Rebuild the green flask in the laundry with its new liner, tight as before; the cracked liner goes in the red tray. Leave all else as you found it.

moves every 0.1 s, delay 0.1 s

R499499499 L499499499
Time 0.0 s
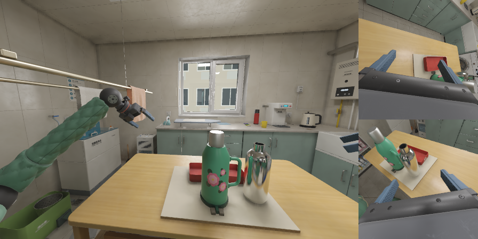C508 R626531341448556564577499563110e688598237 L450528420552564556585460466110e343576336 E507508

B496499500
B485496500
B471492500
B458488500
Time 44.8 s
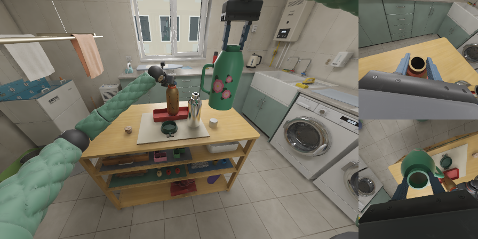C535 R547511382500600500400500495052e649497320 L486572464537550578590500457041e381594341 E492535

L500510498
hold
hold
hold
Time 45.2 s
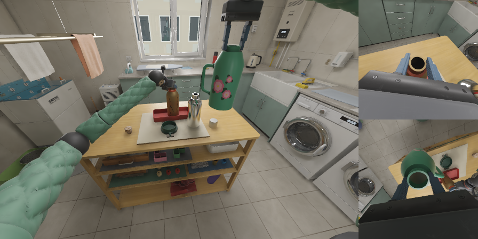C535 R547512382500600500400500495052e649497320 L486576464537550578590500457041e381597340 E492535

hold
hold
L499499499500500500519
hold
hold
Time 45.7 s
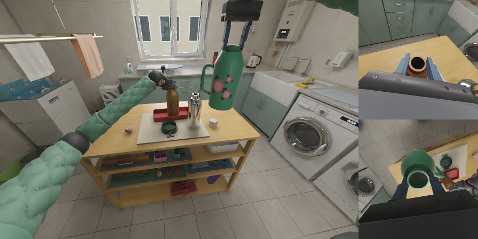C535 R547511383500600500400500495052e649497320 L486576464538550578590500457041e381597340 E492535

hold
hold
hold
L498496495
L495492489
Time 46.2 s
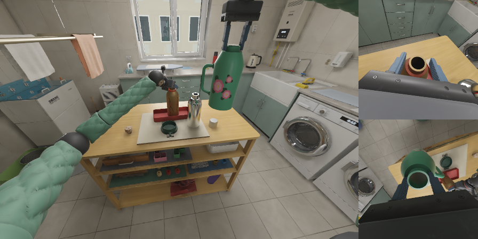C535 R547512383500600500400500495052e649497320 L486577464537550578590500457060e381597340 E492535

L492487481
L489481472
L496478465500501500500
L513479462500504500500e499499500
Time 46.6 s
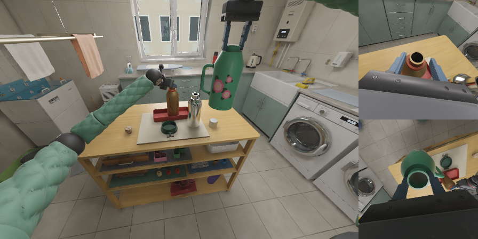C535 R547512383500600500400500495052e649497320 L484572457537550578590500457060e376596338 E492535

L530484463500506500500e511502505
L541490464500506500500
L542496465500506500500
L542502464500507500500
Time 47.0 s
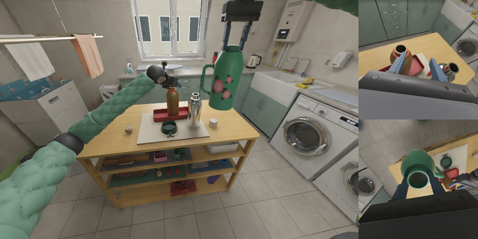C535 R547512383500600500400500495052e650497321 L494566442542550576587500451060e377596339 E492535

L537506465499507500500
L534510465499506500500e516513503
L528510471500505500500e514515501
L520508479500504500500
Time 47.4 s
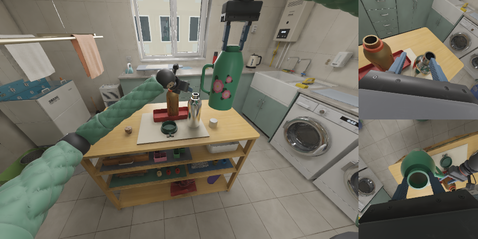C535 R547512383500600500400500495052e649497321 L511569427549551571582500443060e382598341 E492535

L512504486
L505501493
hold
L499498499
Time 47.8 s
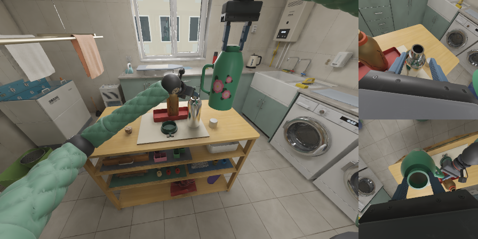C535 R547512383500600500400500495052e649497321 L517572421551551569580500440060e385601341 E492535

hold
L501500501
L504503506
L509508513
L513513519
